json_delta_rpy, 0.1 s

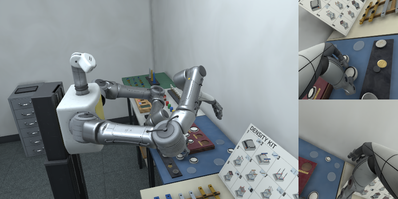R 647 -116 274, 0 0 -100, 100 0 0, 104, tips 9 -10 133, 25 112 135, 7 113 135, -11 113 131. L 526 -74 26, 3 -1 -100, -83 55 -3, 17, tips 16 -28 122, 17 -73 124, 7 -48 68, -11 -46 61. Base. Camera 335 -1167 851, 4 91 -40, 100 -7 -6

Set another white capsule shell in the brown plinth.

{"left": {"position": {"x": 0.8, "y": 3.5, "z": 7.8}, "grip": 0.01}}
